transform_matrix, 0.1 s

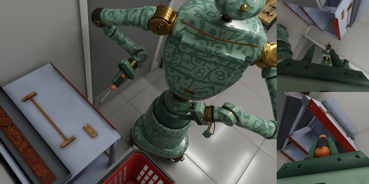R 206 -370 916, 92 -28 -27, 6 -59 80, 32. L 334 -35 1035, -4 -80 -60, 7 -60 79, 50. Base. Camera 870 -167 1838, -58 -7 -81, -31 94 14
right matrix: 0.383 0.061 0.922 0.206 0.757 -0.593 -0.275 -0.370 0.530 0.803 -0.274 0.916; gripper: 0.032
left matrix: 0.997 0.070 -0.043 0.334 0.008 -0.603 -0.797 -0.035 -0.082 0.794 -0.602 1.035; gripper: 0.050
base: 0.000 0.000 0.000

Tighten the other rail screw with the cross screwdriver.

right matrix: 0.344 0.165 0.925 0.227 0.926 -0.221 -0.305 -0.329 0.154 0.961 -0.228 0.916; gripper: 0.022
left matrix: 0.997 0.070 -0.043 0.334 0.008 -0.603 -0.798 -0.035 -0.081 0.795 -0.601 1.036
